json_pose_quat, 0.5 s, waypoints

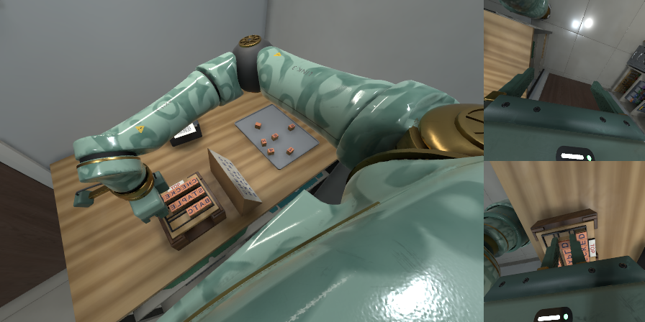R 377 2 121, 0 0 -100, 100 -8 0, 21. L 334 462 348, 0 0 -100, 0 100 0, 110. Base. Head -40 56. Camera 129 -46 559, 43 -36 -83, -65 -76 0
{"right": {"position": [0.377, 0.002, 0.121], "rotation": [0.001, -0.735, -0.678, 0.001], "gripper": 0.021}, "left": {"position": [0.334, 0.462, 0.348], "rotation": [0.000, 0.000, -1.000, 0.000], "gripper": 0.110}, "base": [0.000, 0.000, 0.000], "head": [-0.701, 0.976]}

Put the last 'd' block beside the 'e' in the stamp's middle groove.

{"right": {"position": [0.376, 0.000, 0.108], "rotation": [0.001, -0.738, -0.675, 0.001], "gripper": 0.000}}
